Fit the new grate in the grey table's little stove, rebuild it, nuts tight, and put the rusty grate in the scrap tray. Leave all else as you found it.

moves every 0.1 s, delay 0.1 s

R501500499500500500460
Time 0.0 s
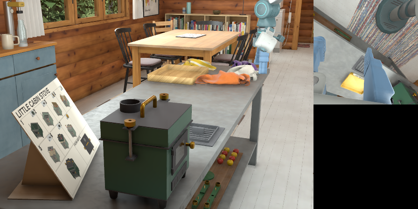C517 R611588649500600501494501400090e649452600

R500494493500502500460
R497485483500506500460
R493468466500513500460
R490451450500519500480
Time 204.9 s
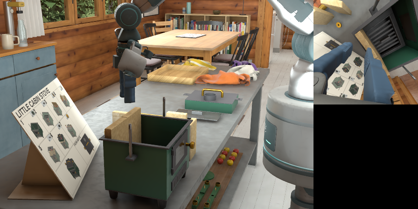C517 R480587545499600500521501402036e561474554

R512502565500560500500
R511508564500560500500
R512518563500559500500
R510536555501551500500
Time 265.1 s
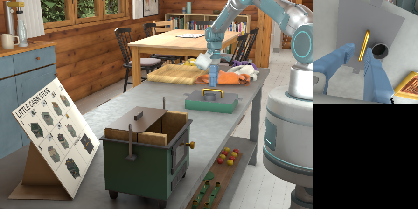C517 R572623731500600501465501406030e600508654

R501528498
R501525499
R501519500
R501512502
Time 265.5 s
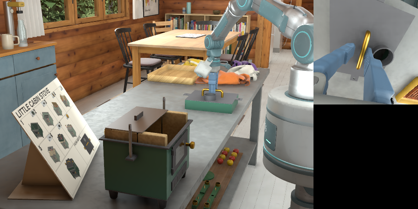C517 R573633730500600501465501406030e599513656

hold
R502502500
hold
R501500499501500500470
hold
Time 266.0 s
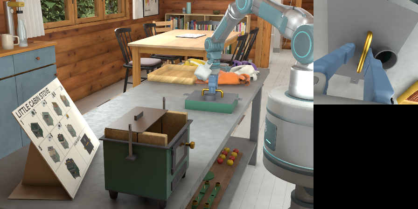C517 R573635731500600501465501406030e599516657

R501500499
hold
hold
hold
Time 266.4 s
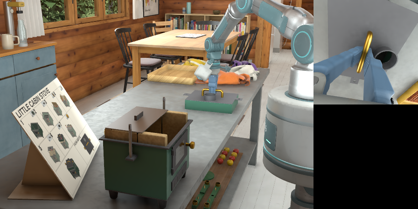C517 R573635731500600502465501406006e599516657

R501496499
R501490499
R501483499
R501476500
R500476501
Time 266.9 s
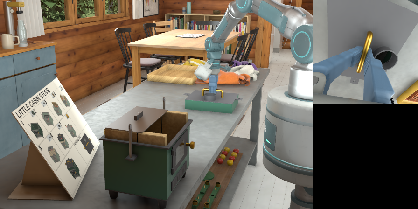C517 R573634731500600501465501406006e599515656

R500479499
hold
hold
hold
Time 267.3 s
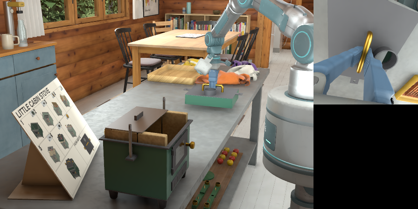C517 R573628731500600501465501406006e600511655

R498484490500502500500
R493471477500505500500
R485449458501509500500
R480435443500511500500
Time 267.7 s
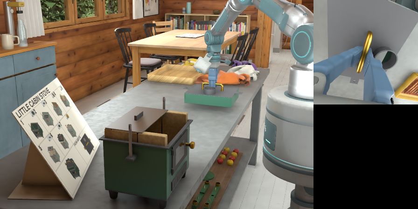C517 R571625727500600501462501408006e599505653

R477424434500513500500
R477423431499513500500
R477423432499513500500
R477424432499513501500
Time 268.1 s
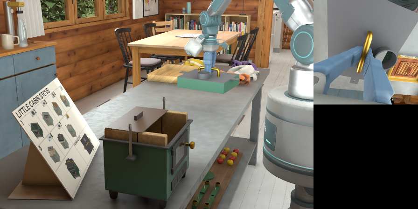C517 R562599703500600502445502416006e598478633

R477428432499513501500
R477435431499513501500
R477453431499513500500
R476471432500513500500
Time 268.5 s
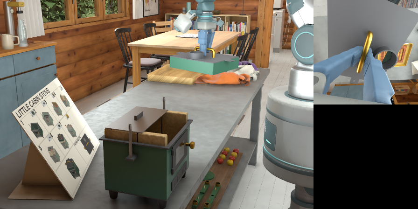C517 R552572676500600501430501429006e601460608

R476487431499513500500
R476492432499513500500
R477495432499513500500
R477495432499513500500
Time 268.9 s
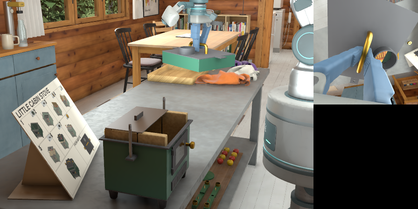C517 R542565649500600501417501445006e603453592

R477495431499513501500
R476495431499513501500
R476495431499513500500
R476495431499513500500
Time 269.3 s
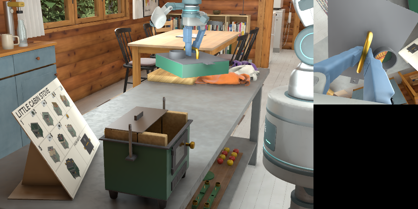C517 R532565622499600502407500462006e603451582

R476495432499513500500
R476495432499513501500
R476495432499513500500
R476496431499513500500
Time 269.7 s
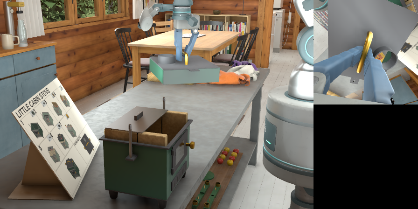C517 R521565595499600501402499482006e601451574

R475496431499513500500
R475495431499513501500
R476495432499513501500
R476495432499513500500
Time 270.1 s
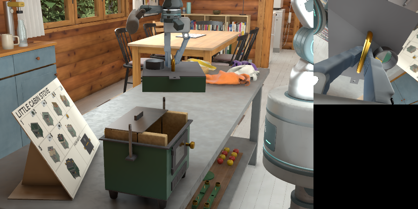C517 R511565568499600501400499502006e594453566

R476496432499513500500
R475496432499513500500
R477496435499512501500
R479498441499511501500
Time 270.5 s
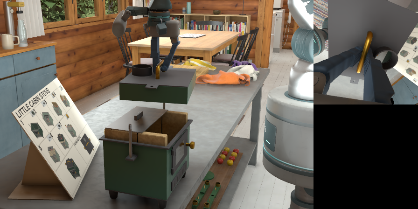C517 R501565540499600501403499522006e585457556

R485509458499507501500
R491523475499504500500
R496531491
R499531498499501500500
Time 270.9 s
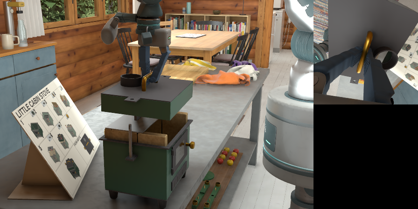C517 R494571522498600501406498534006e577463548

R501521501
R501509502
R500499501
hold
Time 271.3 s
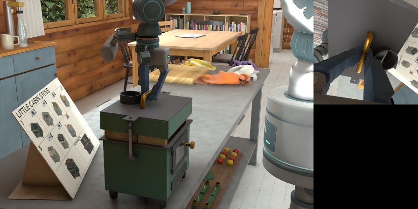C517 R494582521498600500406498535006e573467546

hold
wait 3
R502494503
hold
hold
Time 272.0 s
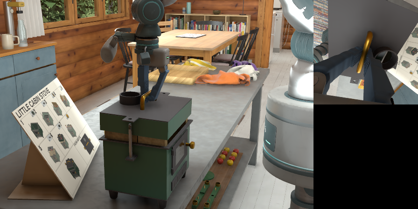C517 R494582521498600500406498534006e572467546

hold
R501498501500500499500
R501501501
R501504501
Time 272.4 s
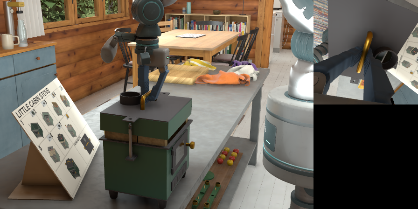C517 R494583522499600501406499534006e572467546

R501504500
R502505501
R502504501
R501502501
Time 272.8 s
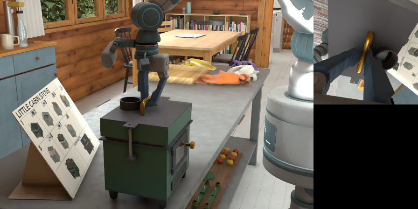C517 R494587521499600500406499534006e570469546

R501500501
hold
hold
R502504501500500500523
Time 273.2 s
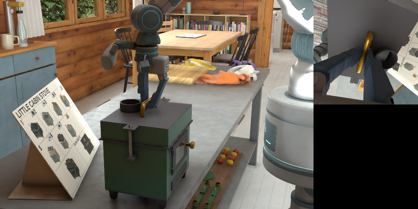C517 R493588521499600500406499534006e569469546

hold
hold
hold
R501501501
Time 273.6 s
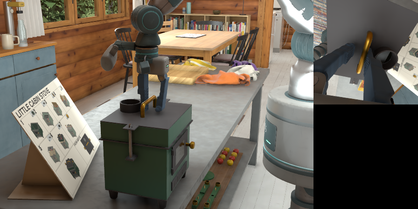C517 R493588521499600501406498534030e569470545

R500493502
R499482502
R499467502500499500500
R500458503500496500514
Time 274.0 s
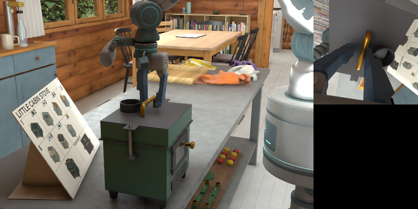C517 R493584522499600500406499534030e570469546

R499465509500486500500
R497478517500473500500
R494492525500459499500
R492497531500449499500
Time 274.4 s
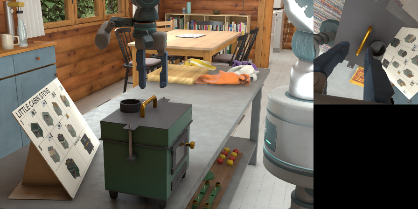C517 R492571526499600500400499509044e575465549

R492501534500443500500
R492501534500441500500
R493500534500441500500
R492500534500442500500
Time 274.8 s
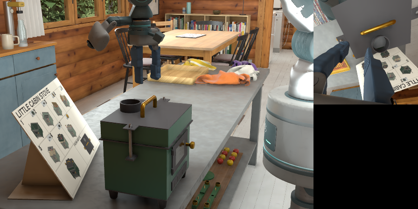C517 R488571539499600500424500435044e573465554

R492501534500442500500
R492501534500442500500
R492501534500442500500
R491504534500442500500
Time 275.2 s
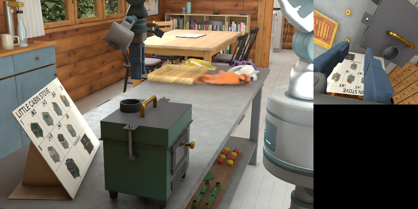C517 R485571553499600500495500400044e571466560

R491517534501442500500
R492533533501441500500
R492550533501441500500
R492561534500442500500
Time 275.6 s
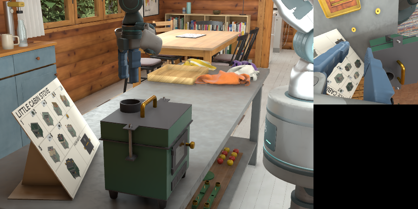C517 R481580566499600500570501428044e566469565

R492567534500442500500
R492568533501442501500
R492568532501443501500
R492568531501446501500
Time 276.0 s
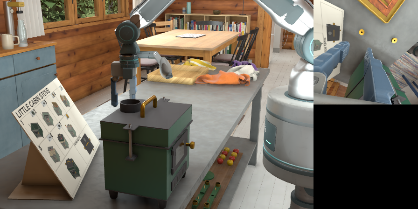C517 R477606580499600500600501502044e554481572

R494567525501457501500
R496564517501469501500
R499553508501484501500
R500539503501494501500
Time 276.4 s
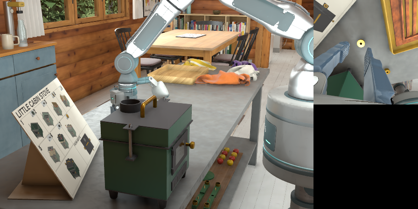C517 R475633589500600500584500554044e543499579

R500523500
R501512499
R501505499
hold
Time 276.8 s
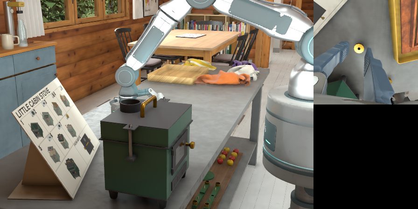C517 R475641589499600501583500556044e539507580

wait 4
R501500499
R501500498
hold
hold
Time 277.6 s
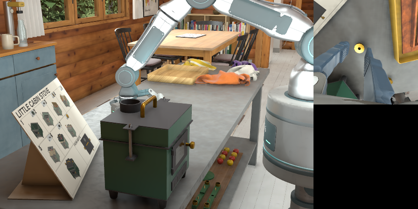C517 R475641589499600501583500556044e539507579

hold
R500510500
R500519499
R499521498
R497513497
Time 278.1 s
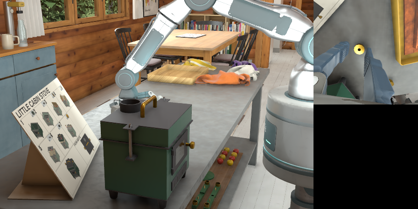C517 R475645589499600501583500556044e538510579

R498506498
hold
hold
R501500500500500500460
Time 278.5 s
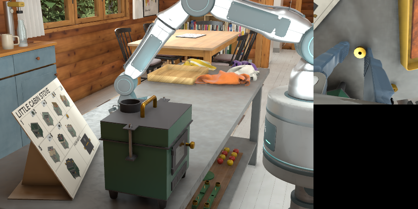C517 R474649588499600501583500556044e537513579

R501500500500500500460
R501500500500500500460
R501500500500500500471
R501499500
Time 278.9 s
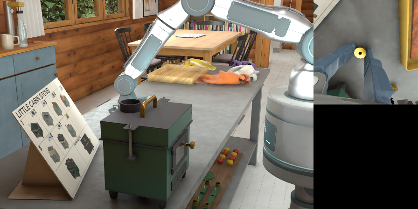C517 R474648588499600501583500556029e537513579

R501493500
R501487500
R501483499
R501484499
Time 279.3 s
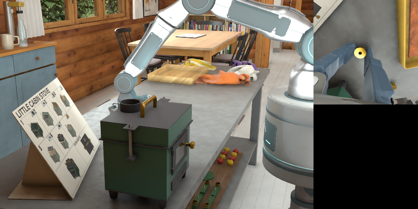C517 R474646588499600501583500556029e538511579

R500489499
R501496500
hold
hold
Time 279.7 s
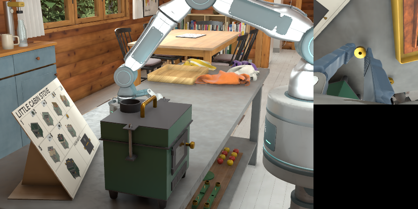C517 R474641588499600501583500556029e539508579

R501490500
R501477500
R500457500
R501443499
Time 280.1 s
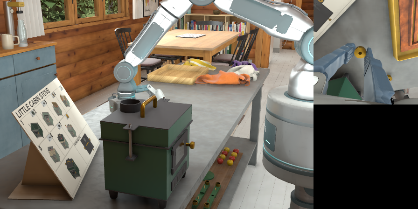C517 R474635588499600501583500556029e540504579

R501432496499499500500
R503429489499496500500
R505429472500491499500
R507429455500485499500
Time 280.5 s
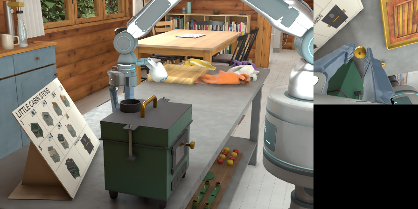C517 R474608586498600500581502559029e549488577

R509429439500480499500
R511431431500476500500
R512441427500475500500
R512454427499475499500
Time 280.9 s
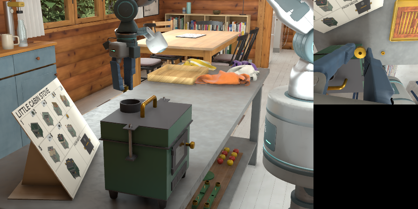C517 R477580562498600501561500579029e562473565

R511474428499476499500
R511489429499476499500
R511498428499475500500
R511500428499475500500
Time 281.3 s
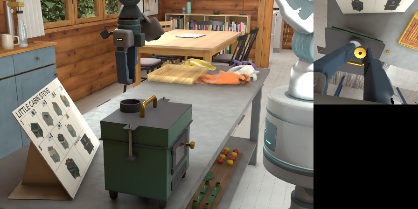C517 R481570533499600501532500595029e568469553

R512501429499475500500
R512502431499476500500
R510504440499479500500
R508508452499484500500
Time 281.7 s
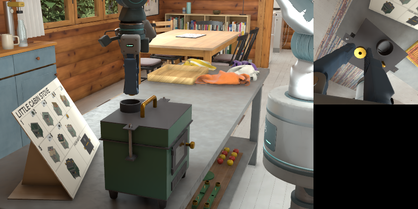C517 R485571504499600500498499600029e568472540

R505517471499490500500
R503524487
R502522498499499501500
R502514501
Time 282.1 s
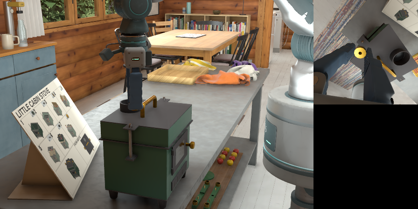C517 R486578493499600500486500599029e566477533

hold
R501502501500500500500
R501502501
hold
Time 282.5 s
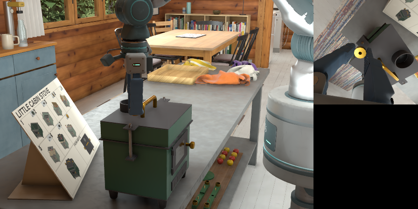C517 R486580493498600500485500599029e565477533

hold
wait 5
R501500502
R501500503
hold
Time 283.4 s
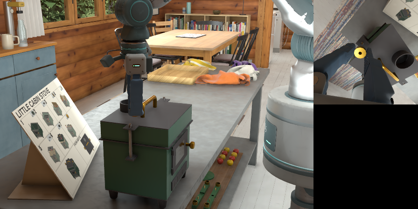C517 R486581494499600500485500599029e565478533

hold
hold
R497506499
R493511498
R492513499
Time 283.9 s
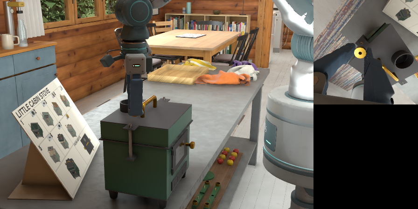C517 R486581494498600500485500599029e565478533

R495510500
R499509501
R501509501500504500500
R504507501500524500500
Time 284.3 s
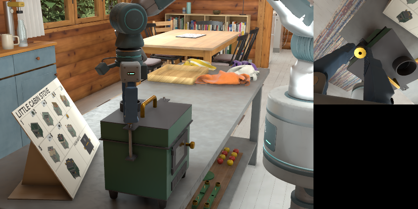C517 R483586493499600500485500599029e562481532

R507506500500546500500
R509502500500559500500
R509502499499562499500
R508502498499562499500
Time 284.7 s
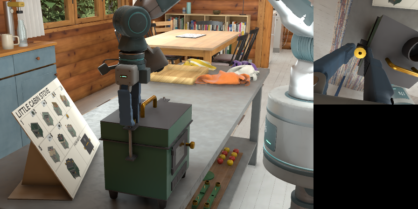C517 R485587492498600500537501593029e563481531

R507502497499561499500
R505502496499561499500
R504502495499562500500
R502502495499562500500
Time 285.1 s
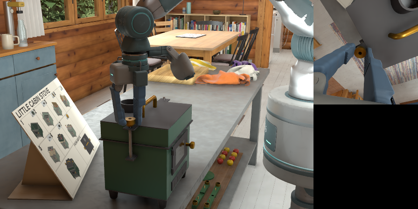C517 R487587490498600501595501533029e563481530

R501502495498562500500
R499502496498562500500
R498502496499562500500
R497502498499562500500
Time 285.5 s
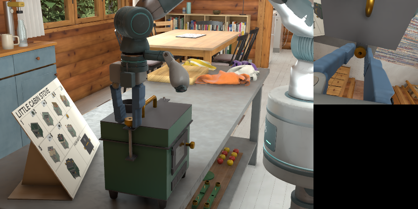C517 R486587487499600500586501449029e563482529

R496502499499562500500
R495502500499562500500
R495502502499562500500
R495502503499562500500
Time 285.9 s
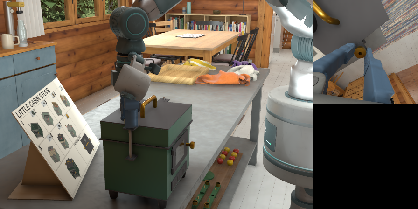C517 R484587486499600500517500401029e561484528

R495502505499562500500
R496502506499562500500
R497502507499562500500
R498502508500562500500
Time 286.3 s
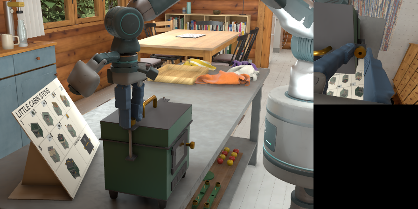C517 R481587487499600500436499423029e559486528

R499501509500562500500
R501500510500562500500
R503499510500562500500
R504498509501562500500
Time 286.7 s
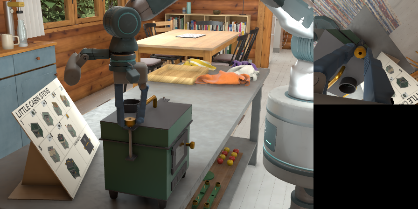C517 R480587489499600499400499499029e559486530

R505497508501557499500
R505496506500537499500
R503496503500515500500
hold
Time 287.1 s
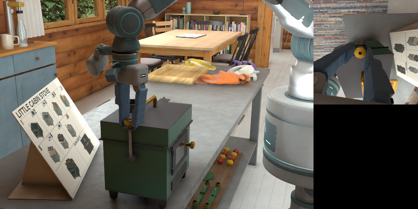C517 R481587492498600499426499567029e560484531

hold
R502498502
R502499502500500499515
R502500502500500499512
hold
R501500501500499500500
